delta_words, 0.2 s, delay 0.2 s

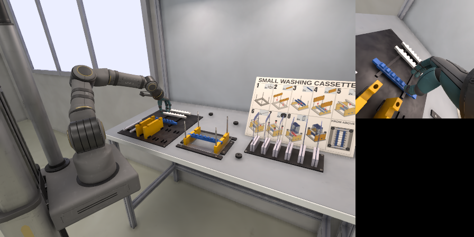R -109 417 1080, 0 100 -1, 56 1 83, 34, tips 13 16 104, 18 62 106, 3 63 105. Base. Camera 502, -3 40 92, 100 8 0

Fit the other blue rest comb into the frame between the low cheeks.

R left 10 down 31 away 13 tipaway 0t500500500i500500500m500500500 B500500500
